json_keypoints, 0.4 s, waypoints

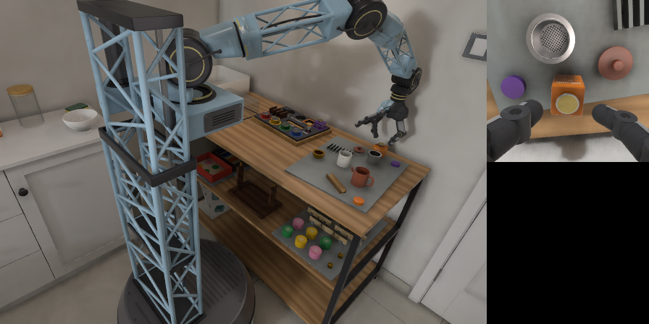R 862 -311 888, 0 1 -100, 15 99 1, 53, tips 0 -39 176, 30 124 157, 0 37 178, -30 125 157. Base. Camera -413 -721 1499, 59 59 -55, 73 -68 5
{"arm": {"points": [862.0, -312.3, 1008.3, 856.3, -347.2, 888.0, 867.5, -275.3, 888.6], "thumb": [0.0, -39.2, 175.6], "index": [30.3, 124.3, 156.6], "middle": [0.0, 36.9, 177.9], "ring": [-30.3, 124.6, 157.1]}, "base": [0.0, 0.0, 0.000]}

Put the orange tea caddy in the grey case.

{"arm": {"points": [864.0, -311.7, 964.9, 859.6, -347.6, 844.8, 869.7, -275.0, 845.1], "thumb": [0.0, -39.4, 175.6], "index": [30.3, 124.1, 156.9], "middle": [0.0, 37.6, 177.8], "ring": [-30.3, 124.7, 157.3]}}
